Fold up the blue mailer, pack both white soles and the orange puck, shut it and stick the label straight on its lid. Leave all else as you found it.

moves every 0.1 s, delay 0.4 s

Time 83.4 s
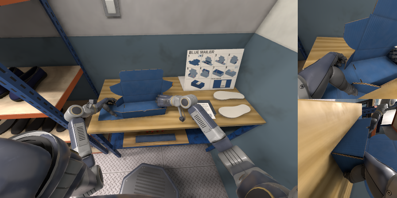C550 R523639362501572570400507494006t513536624i521557624m504557625r487556622l472556610e587615267 L446635346570571507510500400089t514511623i522411625m504404623r487410620l469407607e439630252

Li500500501m500504501r500505500
L503500500500499502500m500513501r500506500
L507500499499498506500
L512501500499498508500i500501500
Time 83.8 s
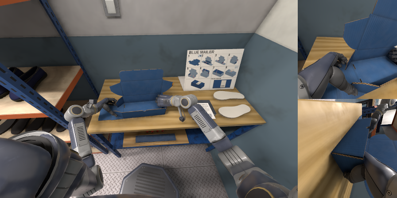C550 R523639362501572570400507494006t513536624i521557624m504557625r487556622l472556610e587615267 L446635346570571507510500400085t514511623i521414625m504408624r487414621l469408608e439630252

L518502503499499509500
L518502504499500508500t502498501
Li501500500
hold
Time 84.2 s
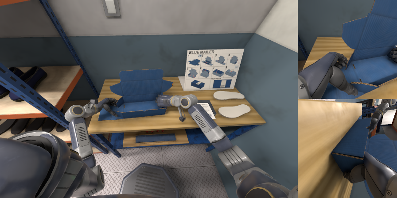C550 R523639362501572570400507494006t513536624i521557624m504557625r487556622l472556610e587615267 L447635346567573508511500401080t514511623i521413625m504420626r487421621l469408608e441631251

hold
L504500501
Lt503489502i500511500l503509502
Lt500484502i500513500
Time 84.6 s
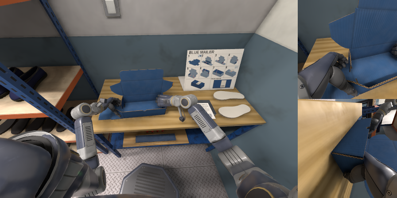C550 R523639362502572570400508495006t513536624i521557624m504557625r487556621l472556610e587615267 L452635347560580508512501401079t512513623i521414625m504422626r487421621l469408608e442631251

Lt498485501
Lt496490500i501502500l501505500
Lt499498500i501495501
Lt504502500i501492501
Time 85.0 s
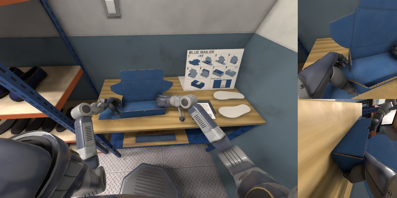C550 R523639362501572570400507494006t513536624i521557624m504557625r487556621l472556610e587615267 L452635347560580508512500401078t513511623i521415625m504422626r487421621l470410608e442631251

Lt508501499i500492500
hold
hold
hold
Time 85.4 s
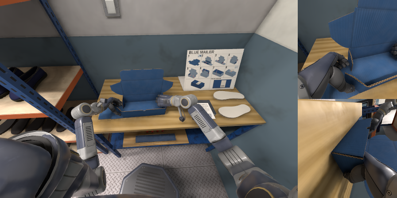C550 R523639362502572570400507495006t513536624i521557624m504557625r487556621l472556610e587615267 L452635347560580508512500401063t509501623i521424626m504422626r487422621l473419609e442631251

Lt503499500i500502500
L503501503t503499500i500505500
R500513501 L508502507499501501500t504499500i500507500r500500501
R500512501 L515502510499502502500i500507500
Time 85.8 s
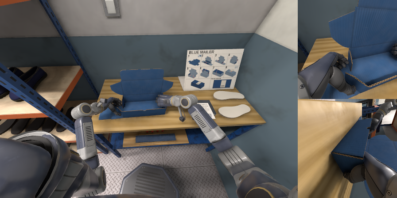C550 R523639362501572570400507494006t513536624i521557624m504557625r487556621l472556610e587615267 L452635347560580508512501401069t513503622i521416626m504422626r487422621l473420609e442631251

L523502509499501504500t506499500i500503500r501500501
L531501505499501506500r501499501
Rt503512496 L537501504499500508500
L536501503499500508500t500499500r499500499
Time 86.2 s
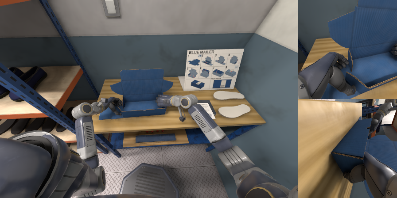C550 R523639362501572570400507494006t513536624i521557624m504557625r487556621l472556610e587615267 L453635348559580507511500401067t513503622i521420626m504422626r487422621l473420609e441631252

L527501497499501505500t497499499m501499499r499500498
L512501493500501503500t498500499m503497499r498500498
Rr500499500 L491501495m503495499r500500499
L472500499t503503500m503494500r500500501e494500499
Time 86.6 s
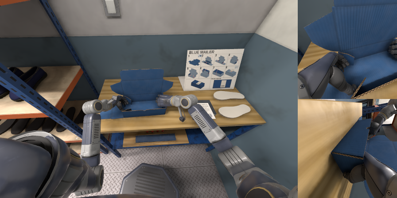C550 R523639362502571570400508495006t513535624i521557624m504556625r487556621l472556610e587615267 L463636350551586506511500401062t516501622i520424626m503423626r488421623l473420609e439630254

L455499499t503502500m501494501
L452498498
L471498499t500499500m497504500
L491500500t499500500
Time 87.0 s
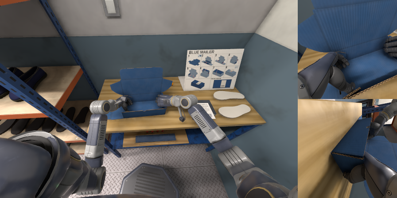C550 R523639362501571570400507494006t513536624i521557624m504556625r487556621l472556610e587615267 L467636348547588505510501401058t514496622i521423626m505423625r487422621l473420609e441631253

Lm498504500
hold
hold
R500500500500500500500
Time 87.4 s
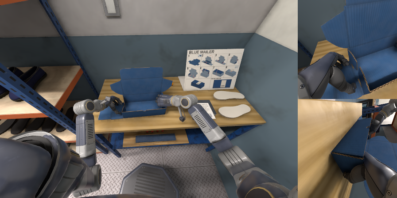C550 R523638362501571570400507494006t513536624i521557624m504556625r487556622l472556610e587615267 L451635348547588505510501401062t516498622i521423626m506418625r487422622l473420609e437630253

hold
R500501501
hold
hold
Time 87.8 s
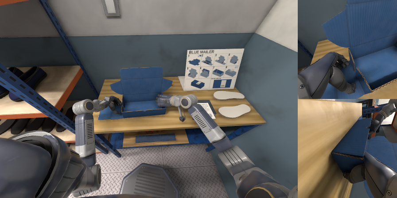C550 R523638362501571570400507494006t513536624i521557624m504556625r487556622l472556610e587615267 L450635348547588505510501401060t515498622i521423626m504422625r487422622l473420609e437630253

L476496492499499505500t500492502i500501500m500502500r500501500l500501500
R501501499r501497499 L453493485498498511500t500487502
L444492486496499514500t500488502m500501500l500501500
L444494490493501515500t500499501i500502500m500501500
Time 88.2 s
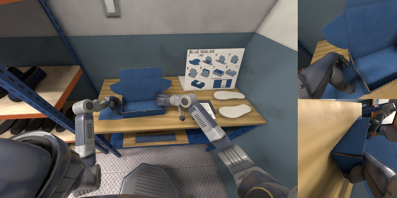C550 R523638361502572569400508494006t513536624i521557624m504557625r487556622l472556610e587614267 L450635347547588505510500401060t515498622i521423626m504422625r487422622l473420609e437630252

Rr500498499 L444495492491502515500t501486499i500509499m500505499e457485510
R500501499501500502500 L448495493492502514500t500499500i501500500m501500500e461484508
R502502499501500506500 L467495495495501509500t500484498i500505499m500503500
R504503499500499512500 L489495498t499503500i500495500m500497500
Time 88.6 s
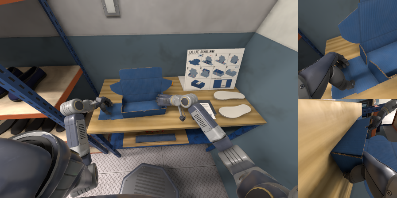C550 R523638361502572569400508494006t514536624i521557624m504557625r488556622l472556610e587614267 L433633343534594503512499401048t515487624i521424626m504424625r487422622l473421609e431629253

R506503499499499516500 L502493500500501498500i500496500m500498500
R506503499500500517500 L506490500501502495500
R504503499501500511500 L511488501502503491500
L517488501503504488500
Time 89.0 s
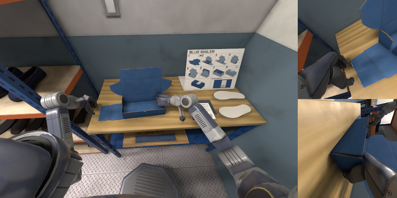C550 R523638361499572569400504494006t514536624i521557624m504557625r488557622l472556610e587615265 L412631340516598492510490401038t516480624i521428625m504426625r487422622l472421609e417623257

L518491501503505488500
L516493501504506489500
R498502498502500497500 L515495502506509494500
R497503498503500493500 L516495502508512499500
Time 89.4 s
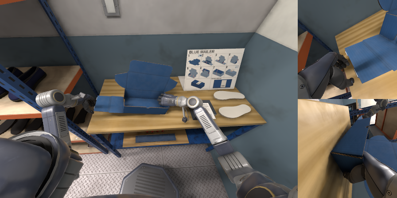C550 R524638362484572567402484494006t514536624i521557624m504557625r488556622l472556610e586618261 L414627340523597492507491401044t515483624i521424625m504424625r487422622l472421609e414622258

R495504498503500490500 L517494501510514501500
R495506498503500489500 L518493500512515502500
R495509498503500488500 L519491501513515502500
R496511498503500489500 L521489501513516502500
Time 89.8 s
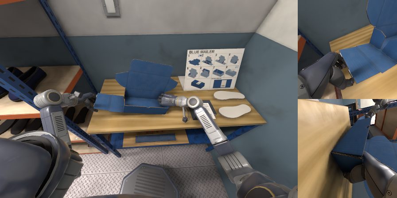C550 R524638362485573567401485494006t514537624i521557624m504557625r488556622l472556610e586617262 L421624341537593495496497400044t515483624i521424625m504424625r487422622l472421609e416623259

R497511499503501493500 L522487501512517502500
R498511499502501497500 L522485501512517501500e496498502
L522485500513516501500e497499501
L523487500513516502500
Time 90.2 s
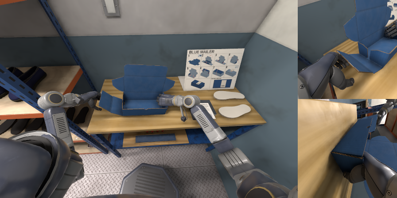C550 R523638362496573569400501494006t513537624i521558624m504557625r488556622l472556610e587615265 L429621343534594504474513404044t515483624i521424625m504424625r487422622l472421609e419624259

L524490500513517502500i501499500
L524494501513517502500
L523499501512516501500
L522503502512516501500i500499501
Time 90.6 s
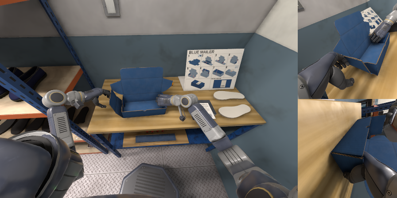C550 R523639362501573569400507495006t513537624i521557624m504557625r488556621l472556610e587614267 L439615343534593513450530418044t515483624i521424625m504424625r487422622l472421609e418624260

L519508503512516502500
L517512504512515502500
L514515504511514501500i500498500
Rr500499499 L512518504510514501500
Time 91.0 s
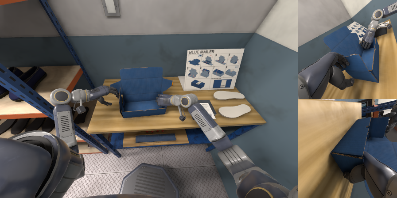C550 R523639362501573569400507495006t513537624i521557624m504557625r488556621l472556610e587614267 L449612344536591522431542441044t515483624i521424625m504424625r487422622l472421609e419624261

L509520505510513502500
L506519504509512502500
Rr500499500 L502512502505507501500
hold
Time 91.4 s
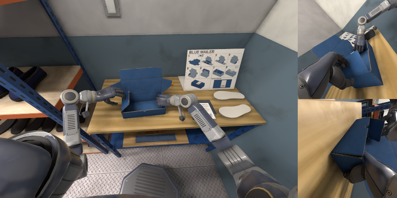C550 R523639362502573569400507495006t513536624i521557624m504557625r487556622l472556610e587614267 L456616346540587530419549467044t515483624i521425626m504424625r487422622l472421609e422625262

L501501500
Li501502499
hold
Li501503499
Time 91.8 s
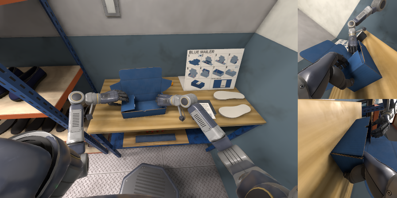C550 R523639362502573569400507495006t513536624i521557624m504557625r487557621l472556610e586614267 L459623348544583533415551486045t515483624i521422626m504424625r487422622l472421609e422625263

L501501500501500502500t500496500i500504500m500504500r500505500l500504500
L504505501504498506500t500495500i500505500m500505500
L507510503507495511500r500506500l500504500
L506511503509494514500t500496500i500499500m500505500r500506500l500505500e512505488
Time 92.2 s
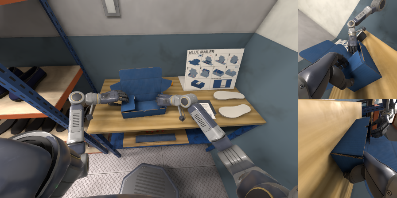C550 R523639362502573569400507495006t513536624i521557624m504557625r487557622l472556610e586614267 L459623348544583533415551486045t515483624i521422625m504424625r487422622l472421609e422625263

L504511503510495515500t500501500m500505500r500506500
L503512503510496515500t501500500i499500500m500499500r500502500l500504500
L502513504510496516500t501493499i500504500m500501500
L500514504510497516500
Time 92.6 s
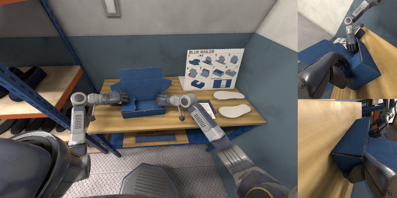C550 R523639362502573569400507495006t513536624i521557624m504557625r487557622l472556610e587614267 L460626349535585539411544486038t515480624i521425625m504428625r487428622l472425609e425626261

L499513503510497516500i500504500
L499512503510498515500t500494499i500505499m500503499r500502500l500501500
L499511503510499514500t500494499i500506499m500504499l500502500
L499509503510499512500t500494499i500506499m500505499r500502500
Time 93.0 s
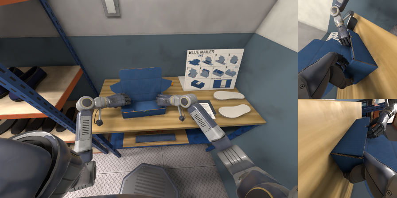C550 R523639362502573569400507495006t513536624i521557624m504557625r487557622l472556610e586614268 L460630350513583554404525485038t515479624i521424625m504429625r487432622l472430609e432629256

L499506502508500510500t501493499i500505500r500502500l500502500
L499503501504500508500t501493499i500505500m500503500l500502500
L498502501501500506500t501492498i500505499m500503499r500502500l500502500
L498502501499500504500t501491498i500508499m500505499r500502500l500502500
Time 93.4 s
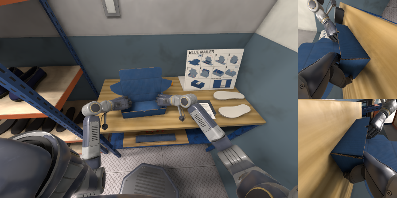C550 R523639362502573569400507495006t513536624i521557624m504557625r487557622l472556610e586614267 L459635352493574567401505484028t515473623i521429624m504432625r487433622l472431609e443631250

L498502501499499503500t500490498r500502500l500502500
L497502501t500489497i500510498m500506499
Lt500489497
L496502501499499501500t500488496i500511497
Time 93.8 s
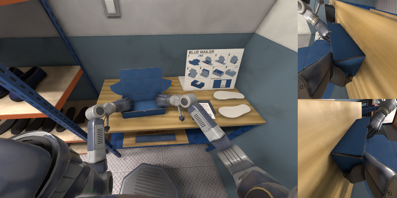C550 R523639362502573569400507495006t513536624i521557624m504557625r487557622l472556610e586614268 L458636353485567573401494485023t515470623i521430625m504434625r487435622l472433609e449631248

L495502501t500487496i500512497m501507498
L495503501t500486496
hold
Lt500485495i499513497m500508497
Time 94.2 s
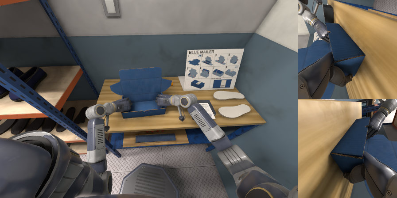C550 R523639362502573569400507495006t513536624i521557624m504557625r487557622l472556610e586614268 L458636353484567573401492485022t516469623i521430625m504435625r487437622l472435609e449631248

hold
Lt500483494i500514496
L495503501
Lt501481493i500515496m501509497
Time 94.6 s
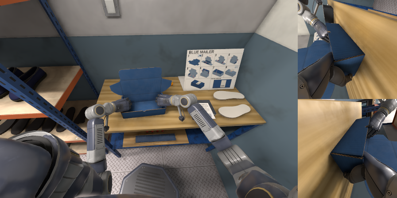C550 R522639362502573569400507495006t513536624i521557624m504557625r487557622l472556610e586614268 L457636353484567573401492485020t516468623i521431625m504435625r487437622l472435609e449631248

hold
L496503501t501480492i500517495m501510496
hold
Lt501478491i500518495
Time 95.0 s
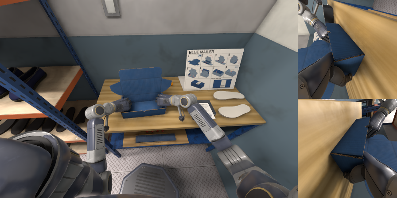C550 R523639362502573569400507495006t513536624i521557624m504557625r487557622l472556610e586614268 L457636353484567573401492485019t515467623i521431625m503435625r487437622l472435609e449631248

hold
Lt501477491i499517495m501510497
Lt502475489i499518494m501511496r500503500l500503500
L498502500
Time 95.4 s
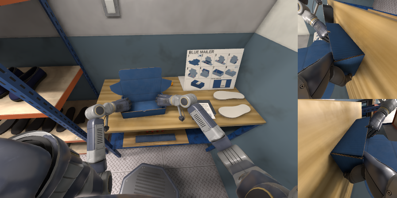C550 R523639362502573569400507495006t513536624i521557624m504557625r487557622l472556610e586614268 L457636353484567573401492485019t515467623i521431625m504435625r487437622l472435609e449631248

Lt502474488i500518494m500511496r500503500l500503500
L499501500t502473488m500511497r500502500
Lt503472487i499517494m500511497r500502500l500502500
Lt503471486i499516494m501511496r500503500l500503500
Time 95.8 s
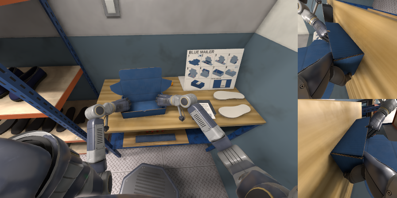C550 R523639362502573569400507495006t513536624i521557624m504557625r487557622l472556610e586614268 L456636353483567572402492484011t515464622i520436624m504438624r487438622l472436609e449631248

Lt503470484i499516493m501512495r500503500l500503500
Lt504468484i500517493m501513495
Lt504467482i500518492r501507497l500502500
L500501501
